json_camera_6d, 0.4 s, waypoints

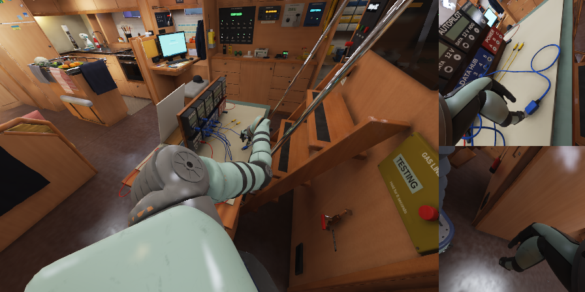R 298 856 352, 4 73 68, 79 -44 42, 13, tips 13 22 105, 13 57 105, 6 37 62. L 151 -21 860, -1 75 66, 53 56 -64, 13, tips 13 -21 104, 13 -57 105, 5 -37 63. Base. Head 62 42. Camera 1468, -4 -73 -68
{"right": {"position": [0.298, 0.856, 0.352], "rotation": [-0.610, -0.523, 0.595, 0.792, -0.440, 0.424], "gripper": 0.013, "thumb": [0.013, 0.022, 0.105], "index": [0.013, 0.057, 0.105], "middle": [0.006, 0.037, 0.062]}, "left": {"position": [0.151, -0.021, 0.860], "rotation": [0.850, -0.340, 0.402, 0.527, 0.563, -0.637], "gripper": 0.013, "thumb": [0.013, -0.021, 0.104], "index": [0.013, -0.057, 0.105], "middle": [0.005, -0.037, 0.063]}, "base": [0.000, 0.000, 0.000], "head": [1.084, 0.731]}

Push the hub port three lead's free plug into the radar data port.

{"right": {"position": [0.298, 0.857, 0.352], "rotation": [-0.610, -0.523, 0.595, 0.791, -0.441, 0.423], "gripper": 0.013, "thumb": [0.013, 0.021, 0.105], "index": [0.013, 0.057, 0.106], "middle": [0.006, 0.037, 0.062]}, "left": {"position": [0.147, -0.010, 0.868], "rotation": [0.850, -0.347, 0.397, 0.527, 0.563, -0.636], "gripper": 0.013, "thumb": [0.013, -0.021, 0.105], "index": [0.013, -0.056, 0.105], "middle": [0.005, -0.037, 0.062]}, "base": [0.000, 0.000, 0.000], "head": [1.084, 0.731]}
